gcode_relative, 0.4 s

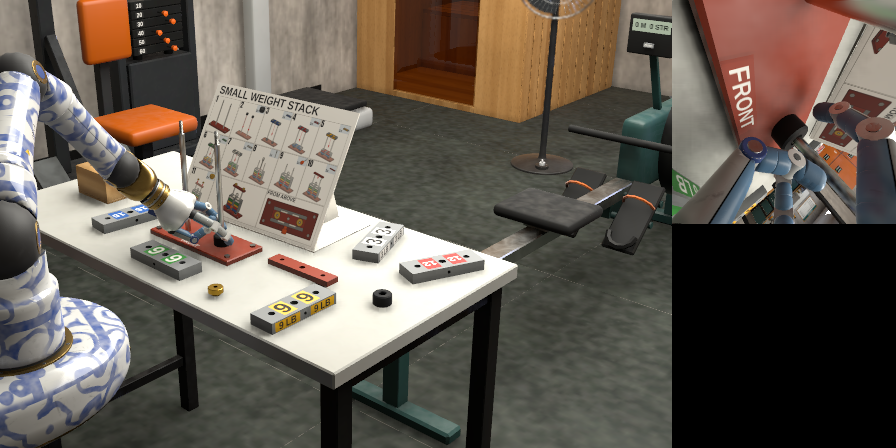R 539 375 24, 70 -17 -69, 68 -16 72, 58, tips 0 28 102, 36 20 147, -36 20 147. Base. Camera -127 -1220 773, 47 79 -39, 86 -51 0

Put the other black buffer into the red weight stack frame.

G91 G1 X-33.5 Y4.2 Z24.0 A0.0 B0.0 C0.0 S58.3
M100 (thumb) 0.0 1.1 0.4
